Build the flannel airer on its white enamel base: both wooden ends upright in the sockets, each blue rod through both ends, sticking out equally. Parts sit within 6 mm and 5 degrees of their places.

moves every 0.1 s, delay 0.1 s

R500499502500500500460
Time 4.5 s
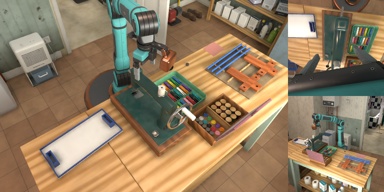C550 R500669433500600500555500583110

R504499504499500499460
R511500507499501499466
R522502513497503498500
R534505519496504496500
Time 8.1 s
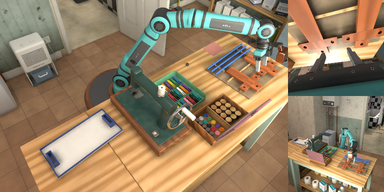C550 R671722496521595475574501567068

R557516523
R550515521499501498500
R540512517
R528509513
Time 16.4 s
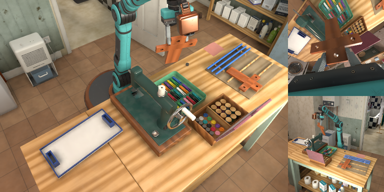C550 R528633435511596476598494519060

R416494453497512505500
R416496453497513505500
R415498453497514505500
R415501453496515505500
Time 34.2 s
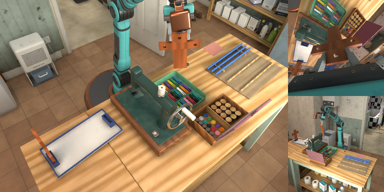C550 R531633441511595471599485491060

R433484478499517502500
R432489477499517503500
R431493477499518504500
R430499477499518504500
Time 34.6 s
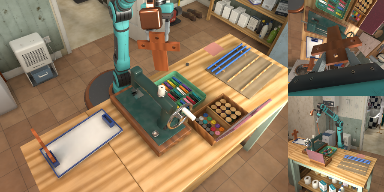C550 R508628433504595468595487472060

R431506478499518505500
R432514478498518506500
R434521479498518506500
R438530480499518506500
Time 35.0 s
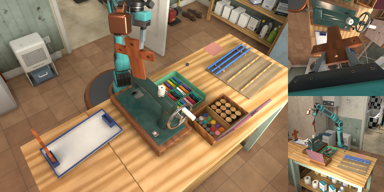C550 R485631425492594468588491452060

R442537482499517506500
R449545484499515507500
R455552486499514507500
R462558488499512506500
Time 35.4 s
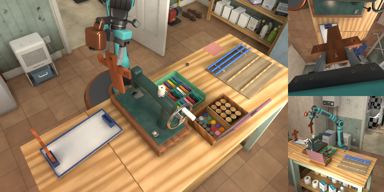C550 R466644418479593469577496436060

R468562490499510505500
R475565493499507504500
R481565495499505503500
R488561498499504502500
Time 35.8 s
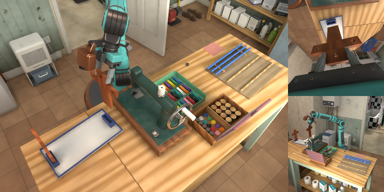C550 R455665415471591471569500428060

R493553499
R496540501
R498527501
R499515501
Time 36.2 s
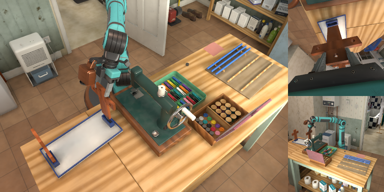C550 R453683414469591471567500426060

hold
hold
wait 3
R501498503
hold
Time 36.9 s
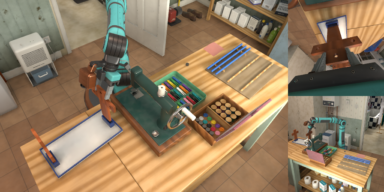C550 R453686414469591472568500426060

hold
hold
R500498502
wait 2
R500503503
R499508504
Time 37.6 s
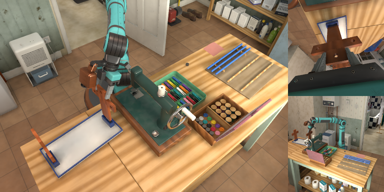C550 R453686414469591472568500426060

R499512504
R499514503500501499500
R500517502
R500519502
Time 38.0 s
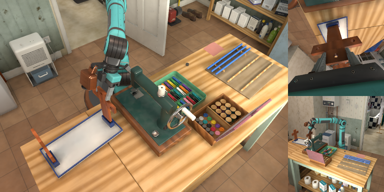C550 R453689415469591472567500426060

R500519502
R500515501
R500509502
R500504501
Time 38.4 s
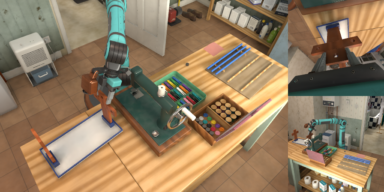C550 R453696415469591472567500426060

hold
hold
hold
hold
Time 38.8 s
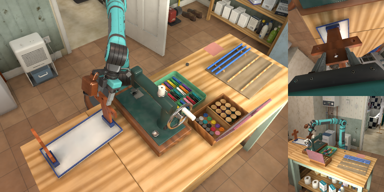C550 R453698415469591472567500426060

R500498502500500500516
hold
hold
hold
R500494502
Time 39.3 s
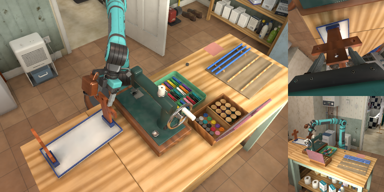C550 R453697415469591472567500426076

R501486503
R505475505500498500500
R511463508500496500500
R521459513501491499460
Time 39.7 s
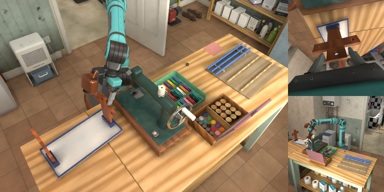C550 R453694415469591472567500426076

R532460517502483498460
R541466520503477498460
R547472522504474498474
R550476523503473498500
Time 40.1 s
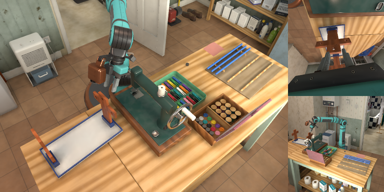C550 R463681420475592469578500438030

R551479525502472497500
R552482526501472497500
R553484526501472498500
R555488527500472499500
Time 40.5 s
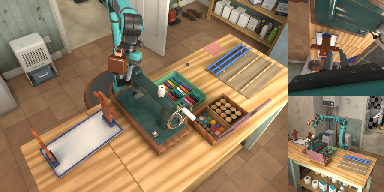C550 R480674427488593466594500466022

R557491528500472499500
R557494530499472499500
R558497531499472499500
R559499532498472500500
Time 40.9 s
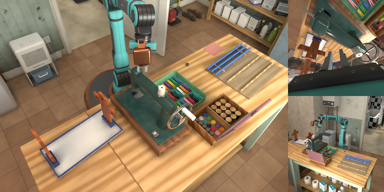C550 R499671436499593464600500498022

R561503534498472500500
R562507535498472501500
R563510536498472501500
R563512537498472502500
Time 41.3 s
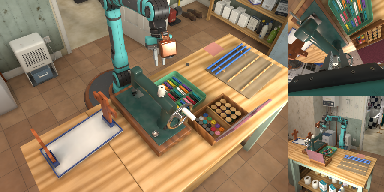C550 R519672447510593464595502530022

R564515538498472502500
R564518539498472502500
R565521540498472502500
R565524541499472503500
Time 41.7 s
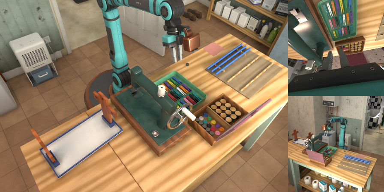C550 R541676459519592466580506559022

R564526542499473503500
R564527542499473503500
R563528543499473503500
R563529543499473503500
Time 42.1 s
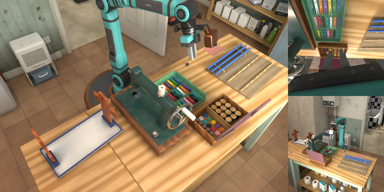C550 R563685473525592471557510581022

R562530543499473502500
R561532543499473502500
R560533543499473502500
R560533543499473502500
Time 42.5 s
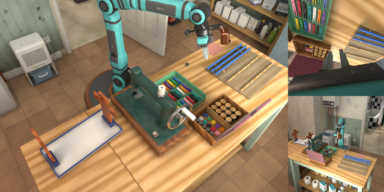C550 R584695487529593478529513595022

R560533543499473502500
R560533543500472502500
R559533544500472502500
R559533544500472501500
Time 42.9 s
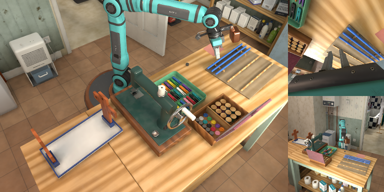C550 R604706501532594486497516599022

R558533544500472500500
R557534543500472500500
R556533542500472499500
R552531540500474499500
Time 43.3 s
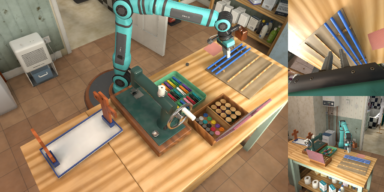C550 R624717516533594496465516592022

R546527535500477498500
R536523528500481498500
R525518520500486498500
R515511512500491499500
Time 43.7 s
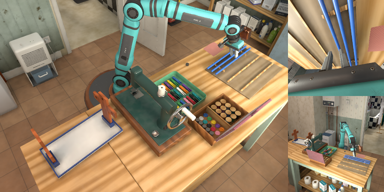C550 R641727528534594505441517579022

R507505506
hold
hold
hold
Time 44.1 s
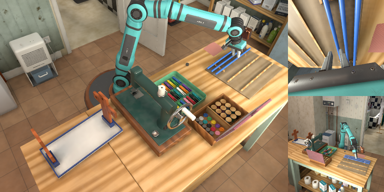C550 R645730531534594508435517574022

hold
hold
R498499499
R497499498
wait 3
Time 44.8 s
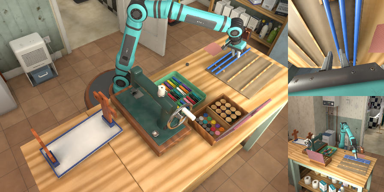C550 R645730531534594508435517574022

R499504500
R499510500
R499518500
R499523500
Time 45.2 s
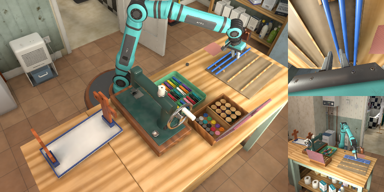C550 R645733531534594508435517574022

R498522500
R498517500
R498509499
hold
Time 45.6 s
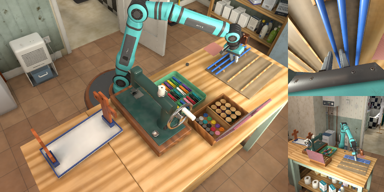C550 R644740531534594508435517574022

hold
R499498500500500500478
hold
hold
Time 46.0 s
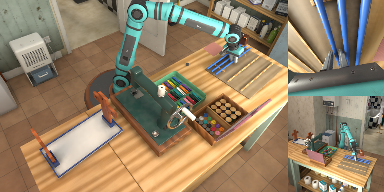C550 R644741531534594508435517574011

hold
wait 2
R499490500
R497481498
R489470492501505500500
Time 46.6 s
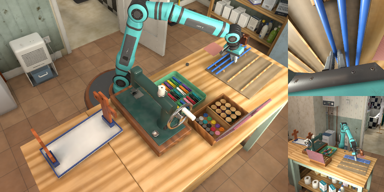C550 R645739531534594508435517574011

R479465484501511500500
R467461473501519500500
R458460465501524500500
R452461460502526500500
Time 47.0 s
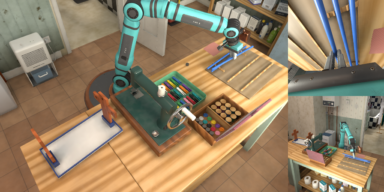C550 R637728525535594504446516583011

R449462458502527499500
R448462456502528499500
R447462455502528499500
R446462454502528498500
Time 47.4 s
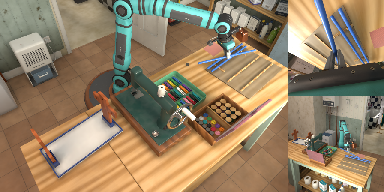C550 R621715511535593496476514596011

R446462454502528498500
R445463453502527497500
R445463453502527497500
R444464452502527497500
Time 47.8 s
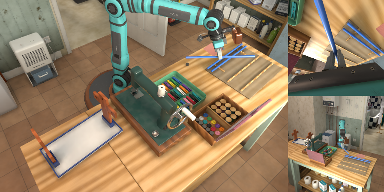C550 R603703495536593487508511599011

R444465453503527496500
R444465453503527496500
R443466452503526496500
R443467452503526496500
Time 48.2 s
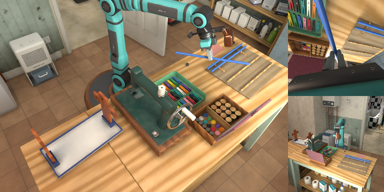C550 R584691479535592480539506592011

R442469452503526495500
R442470452503526495500
R441471452503526495500
R440472452504526495500
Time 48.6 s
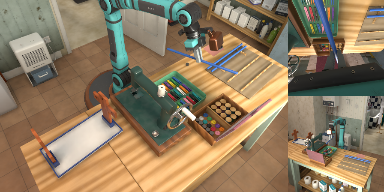C550 R565681463533591474565498576011

R439474452504526495500
R438476453504526496500
R437478453504526496500
R436481453505526496500
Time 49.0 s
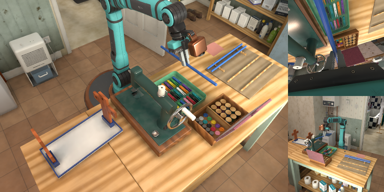C550 R545673446530590469584490553011

R435483453505527495500
R435486454505527495500
R435489455505527496500
R434492457505527496500
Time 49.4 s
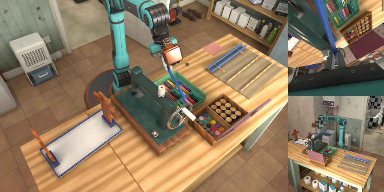C550 R523667431526591466595482524011

R434496458506527497500
R434500460506527497500
R434504461506527497500
R434509462505527497500
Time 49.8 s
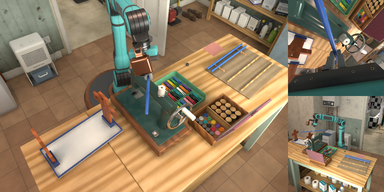C550 R501666417519592466597477492011

R434513464505527497500
R434518465505528498500
R434523466505528498500
R434529467504527499500
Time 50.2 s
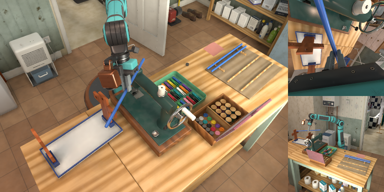C550 R479671404512594467588475460011

R436535468504525499500
R439541470503523499500
R444547471502520499500
R454547475501515500500
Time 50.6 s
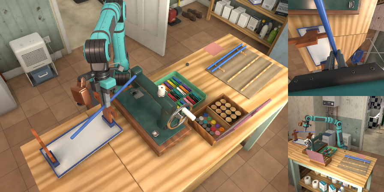C550 R458683393505595469572475435011

R464545479501511500500
R476536485
R484527491
R492515496500501500500
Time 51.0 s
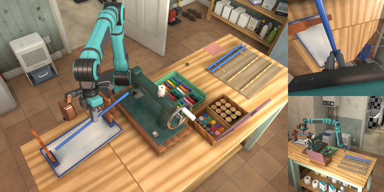C550 R446697386501595470563476427011

hold
hold
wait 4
R500498503
R501498503
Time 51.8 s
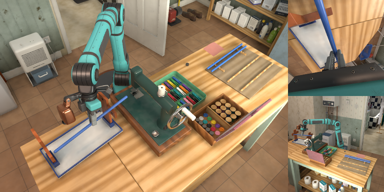C550 R445700385501595470563476426011

hold
hold
hold
R496500499499500501500
R492501497
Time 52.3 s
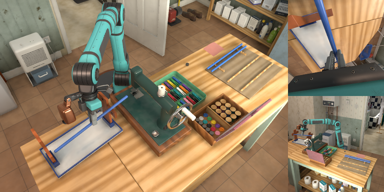C550 R445700385501595470563476426011

R489502494499500501500
R488501492
R486501489
R483501486
